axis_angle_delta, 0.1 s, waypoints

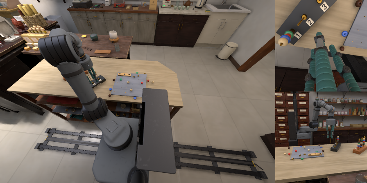R 347 -370 126, 1 -1 -100, -57 -82 0, 42. Camera -52 96 661, 6 -59 -81, -100 -10 0

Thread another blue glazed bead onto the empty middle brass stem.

position: -2.2 -0.2 -1.7; rotation: 0.00 0.03 1.00 18.5
